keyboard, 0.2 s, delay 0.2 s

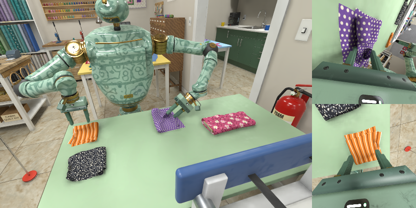R -398 441 608, -1 100 0, -97 -1 -24, 66. L 61 502 718, -76 62 -20, -60 -79 -15, 40. Base. Camera 1338, -3 51 86, 100 5 0

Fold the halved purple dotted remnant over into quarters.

L> r1
